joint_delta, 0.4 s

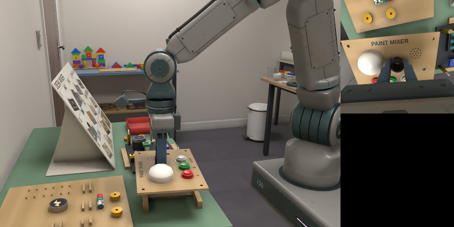R joints -31 18 -38 116 14 51 -8, 484 -9 102, 0 0 -100, -12 -99 0, 27. Torso joints 435. Base. Camera 640 666 423, -25 -93 -29, -97 26 0

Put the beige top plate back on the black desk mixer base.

R586482458456487564367490 B500500500
